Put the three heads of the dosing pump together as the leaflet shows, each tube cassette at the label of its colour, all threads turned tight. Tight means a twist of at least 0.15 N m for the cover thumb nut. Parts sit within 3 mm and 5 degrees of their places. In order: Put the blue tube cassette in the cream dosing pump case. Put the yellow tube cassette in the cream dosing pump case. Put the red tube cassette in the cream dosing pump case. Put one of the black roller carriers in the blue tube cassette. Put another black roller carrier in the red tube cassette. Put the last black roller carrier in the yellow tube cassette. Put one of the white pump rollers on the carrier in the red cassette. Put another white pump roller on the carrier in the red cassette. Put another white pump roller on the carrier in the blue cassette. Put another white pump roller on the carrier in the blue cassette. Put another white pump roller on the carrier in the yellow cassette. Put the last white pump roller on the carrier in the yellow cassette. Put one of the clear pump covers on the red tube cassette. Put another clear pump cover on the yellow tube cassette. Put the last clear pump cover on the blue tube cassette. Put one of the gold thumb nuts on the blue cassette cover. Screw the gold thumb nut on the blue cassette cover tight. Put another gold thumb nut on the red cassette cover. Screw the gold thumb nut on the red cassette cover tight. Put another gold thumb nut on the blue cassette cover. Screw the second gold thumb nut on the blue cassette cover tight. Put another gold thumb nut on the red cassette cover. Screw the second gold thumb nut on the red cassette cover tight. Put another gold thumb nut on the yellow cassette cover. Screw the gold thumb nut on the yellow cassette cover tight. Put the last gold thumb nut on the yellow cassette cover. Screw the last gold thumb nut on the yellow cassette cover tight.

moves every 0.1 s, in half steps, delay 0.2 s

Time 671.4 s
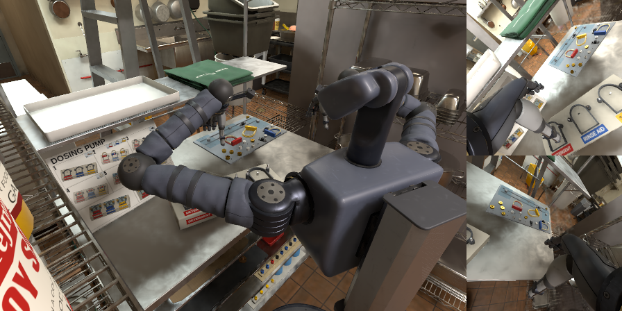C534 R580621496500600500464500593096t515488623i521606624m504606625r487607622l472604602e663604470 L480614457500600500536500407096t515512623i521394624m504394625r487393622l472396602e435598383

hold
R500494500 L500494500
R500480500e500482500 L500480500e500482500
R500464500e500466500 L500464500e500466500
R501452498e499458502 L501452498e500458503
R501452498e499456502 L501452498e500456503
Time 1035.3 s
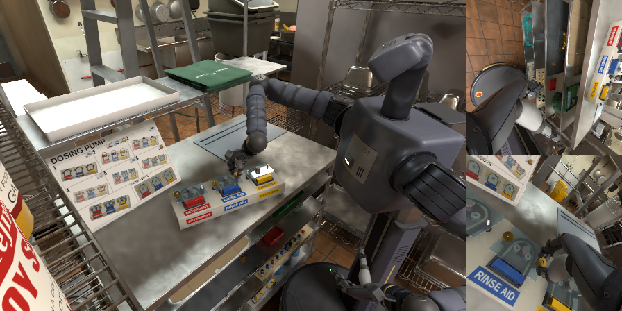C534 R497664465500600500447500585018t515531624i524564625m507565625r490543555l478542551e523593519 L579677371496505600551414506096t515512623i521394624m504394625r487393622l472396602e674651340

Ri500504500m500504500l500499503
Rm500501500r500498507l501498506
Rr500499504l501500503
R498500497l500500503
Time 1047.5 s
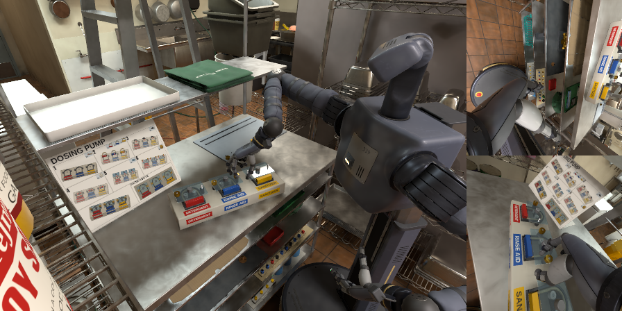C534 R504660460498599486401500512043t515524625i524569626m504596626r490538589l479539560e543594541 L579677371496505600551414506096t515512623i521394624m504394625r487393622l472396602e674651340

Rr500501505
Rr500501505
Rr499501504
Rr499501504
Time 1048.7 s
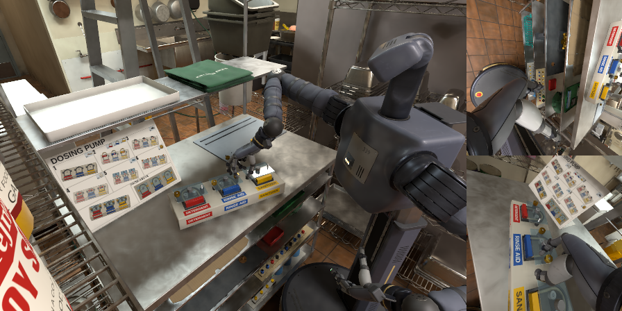C534 R504660460498599486401500512043t515524625i524569626m504596626r489544607l479539560e543594541 L579677371496505600551414506096t515512623i521394624m504394625r487393622l472396602e674651340

R500522500r500502504
R500514500r500502504
R502508499r499503504
Rr499503504
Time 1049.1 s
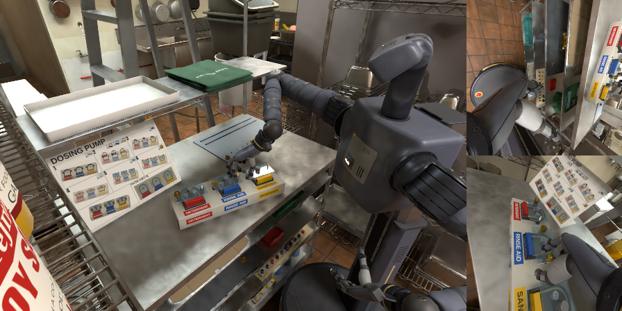C534 R504664460498599486401500512043t515524625i524569626m504596625r489547612l479539560e542595540 L579677371496505600551414506096t515512623i521394624m504394625r487393622l472396602e674651340

Rr499503504
Rm500499500r500503503
Rr500503503
Rm500498500r500504503
hold
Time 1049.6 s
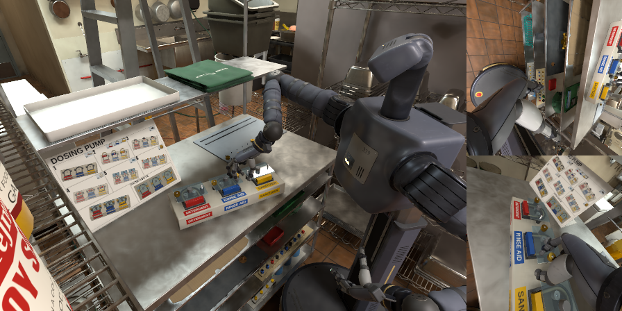C534 R504664459498599486401500512043t515524625i524569626m504596625r488554621l479539560e542595540 L579677371496505600551414506096t515512623i521394624m504394625r487393622l472396602e674651340

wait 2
R500502500
hold
Rr500500501
Rm499500501r499500501
Rr499501502
Rm500487500r501507499
R500502500r501507499
Rr502507499
R499502498m500494500r502507499
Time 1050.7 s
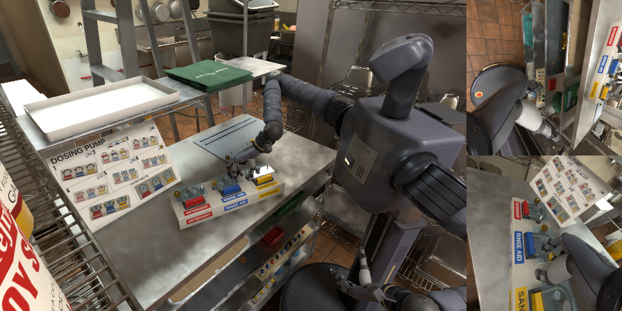C534 R504664459498599486401499512040t515524625i524569626m504590625r488556621l479539560e542595540 L579677371496505600551414506096t515512623i521394624m504394625r487393622l472396602e674651340

Rr503507499
Rr502509501
Rr500514504
Rr496514504
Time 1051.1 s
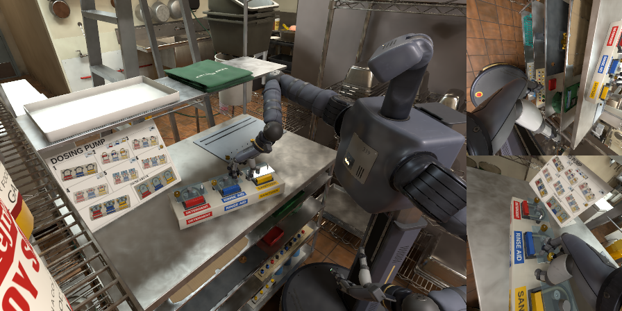C534 R504664459498599486401500512039t515524625i524569626m504588626r490559617l479539560e542595540 L579677371496505600551414506096t515512623i521394624m504394625r487393622l472396602e674651340

hold
Rr495514504
Rm499494500r494514504
Rm500494500
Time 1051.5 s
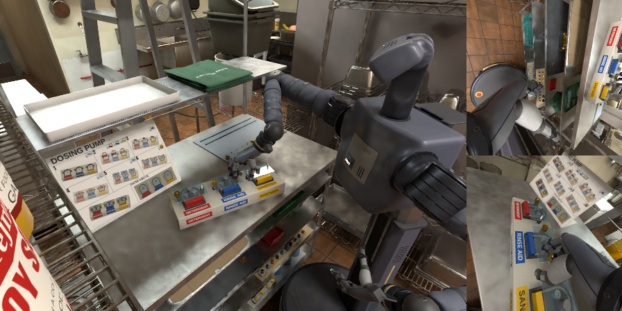C534 R505664459498599486401500512037t515524625i524569626m504585626r488562618l479539560e542595540 L580677371496505600551414506096t515512623i521394624m504394625r487393622l472396602e674651340

Rm500493499r497514503
R491506505500510500500m500493499r500514503
R489506502500526500500r503514503
R485506498499536498500r503513503
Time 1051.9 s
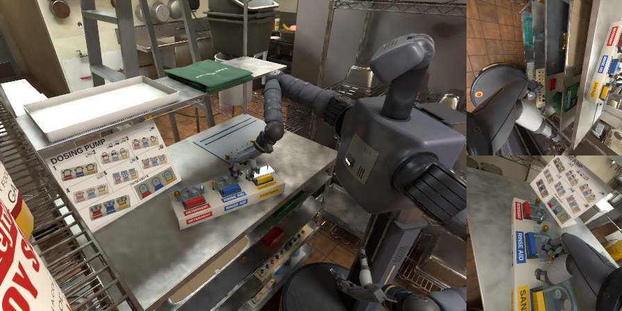C534 R505664458498599486401499512034t515525625i524569626m505579625r486563619l479539560e540595539 L580677371496505600551414506096t515512623i521394624m504394625r487393622l472396602e674651340

R483506496499540498500r504512503
R483508496499542498500r504510503e456494454
R485508498499540498500r503509503
R484506500499540498500r500508503
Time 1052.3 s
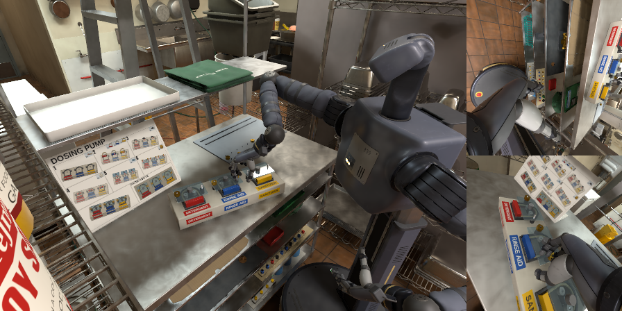C534 R503664457494599487407499538032t515525625i524569626m506576625r489565619l479539560e531594530 L580677371496505600551414506096t515512623i521394624m504394625r487393622l472396602e674651340

R484508500499540498500r497507503
R485508502500532500500r496507503
R491508505500516500500r495507503
Rr495507503
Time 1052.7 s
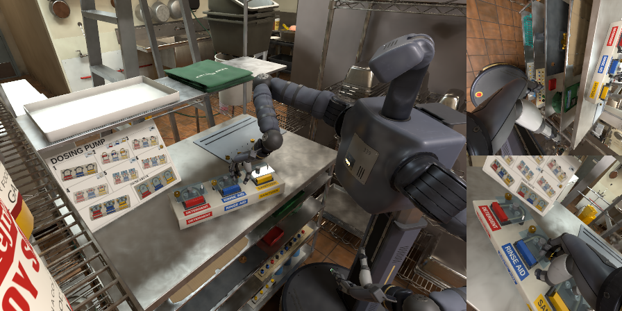C534 R500664456491599490422499562031t515525625i524569626m505572624r489564620l479539560e524594521 L580677371496505600551414506096t515512623i521394624m504394625r487393622l472396602e674651340

Rr496508503
Rr499510503
R494508506497510499500r502512503
R490508506497526499500r503513503
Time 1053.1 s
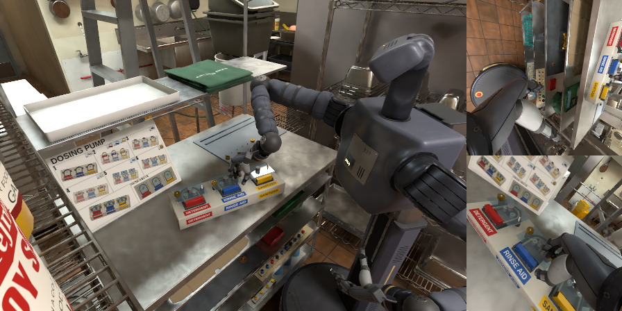C534 R500664456490599490424499565030t515525625i524569626m505572624r485564621l479539560e524594521 L580677371496505600551414506096t515512623i521394624m504394625r487393622l472396602e674651340

R484508505499536498500r503514503e481500469
R482508504499540498500r504515502
R481508507497540499500
R479508508498540501500
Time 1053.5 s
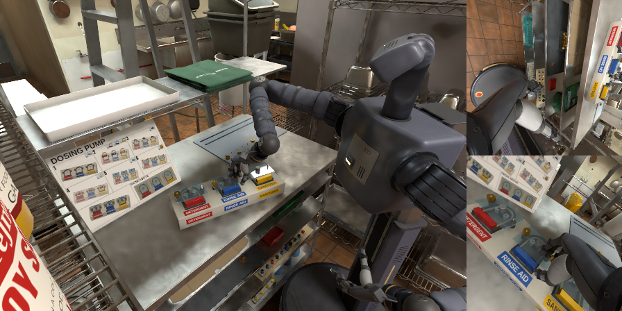C534 R498664455489599492441499581030t515525625i524569626m506571624r487567622l479539560e520594515 L580677371496505600551414506096t515512623i521394624m504394625r487393622l472396602e674651340

R482508509500532500500r504511501
Rr504509501
R489508509r504507501
R489508509498500501500r504505501
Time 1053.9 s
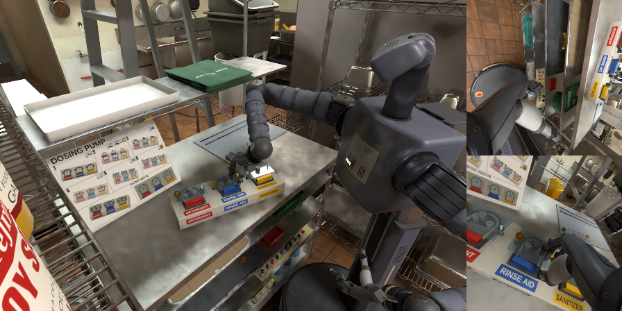C534 R497664455487599495460499592029t515525625i524569626m506570623r487568622l479539560e518596511 L580677371496505600551414506096t515512623i521394624m504394625r487393622l472396602e674651340

Rr504503501
R486508508498508501500r504502501
R482508509498524501500r504501501e495500489
R480508510498534501500r504500500e493486481
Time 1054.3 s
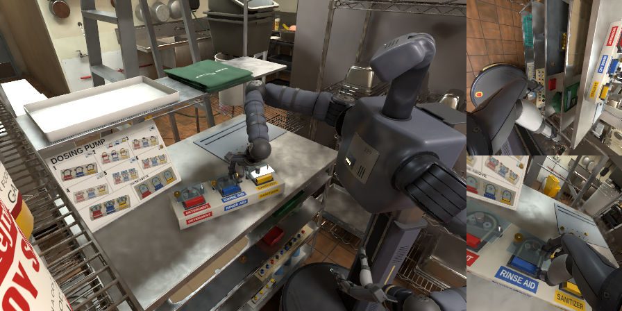C534 R496664456487599496463499593029t515525625i524569626m506568622r487567622l479539560e518596510 L580677371496505600551414506096t515512623i521394624m504394625r487393622l472396602e674651340

R479508508498538501500r504500500e493478481
R479508508498530501500r504499499e495488489
R484508508498514501500
Rr504497498
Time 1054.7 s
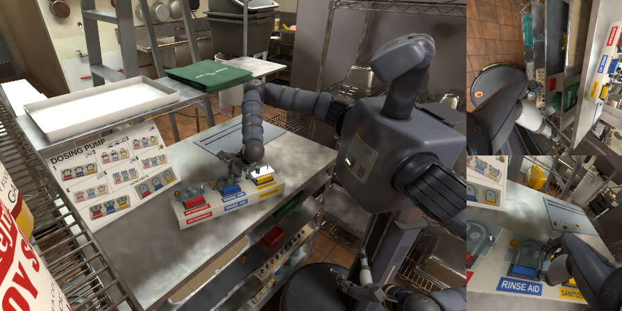C534 R495664457486599499486499599027t515525625i524569626m506566622r487568622l479539560e516593506 L580677371496505600551414506096t515512623i521394624m504394625r487393622l472396602e674651340

Rr504496498
R489508505r504495498
Rm501508499r501493501
Rm501510501r500493501
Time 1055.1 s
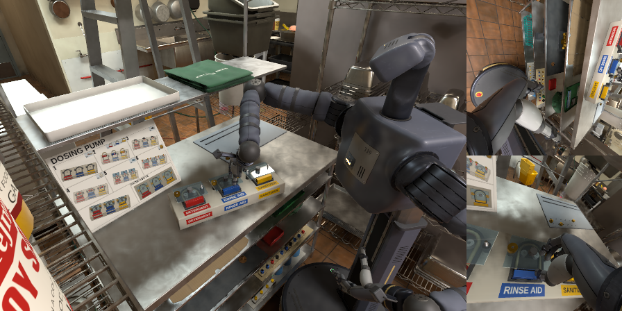C534 R494664457486599499489499599027t515525625i524569626m506565621r487567621l479539560e516593505 L580677371496505600551414506096t515512623i521394624m504394625r487393622l472396602e674651340

Rm502511502
Rm502514504r500498501
Rm502514504r500498501
Rm500514503r500497500
